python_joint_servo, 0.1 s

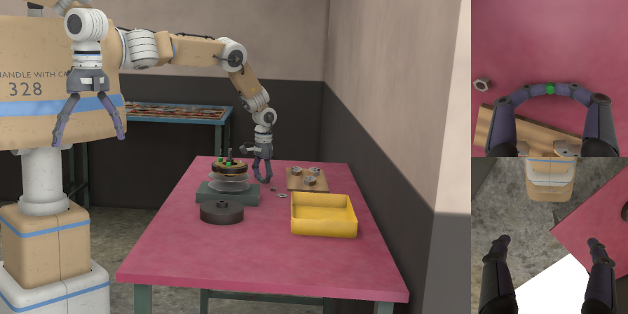R joints 127 -9 -98 98 -70 33 111, 284 7 280, 0 0 -100, 0 100 0, 126, tips 0 -74 146, 0 74 147. L joints 113 81 145 60 16 32 90, 56 748 -1, 1 1 -100, -96 27 0, 9, tips 0 14 129, 0 -11 130. Torso joints 540. Base. Camera 1329 -482 513, -73 64 -23, 65 76 3
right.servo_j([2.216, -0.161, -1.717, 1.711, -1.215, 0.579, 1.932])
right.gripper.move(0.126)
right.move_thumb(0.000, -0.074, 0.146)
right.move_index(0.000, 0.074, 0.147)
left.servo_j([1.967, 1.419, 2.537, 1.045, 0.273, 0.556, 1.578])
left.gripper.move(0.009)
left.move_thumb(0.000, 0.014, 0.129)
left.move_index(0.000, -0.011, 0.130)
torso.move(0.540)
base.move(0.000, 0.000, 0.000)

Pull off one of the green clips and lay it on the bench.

right.servo_j([2.216, -0.162, -1.717, 1.710, -1.215, 0.580, 1.932])
left.servo_j([1.966, 1.419, 2.539, 1.045, 0.272, 0.556, 1.576])
left.gripper.move(0.000)
left.move_thumb(0.000, 0.011, 0.127)
left.move_index(0.000, -0.005, 0.127)
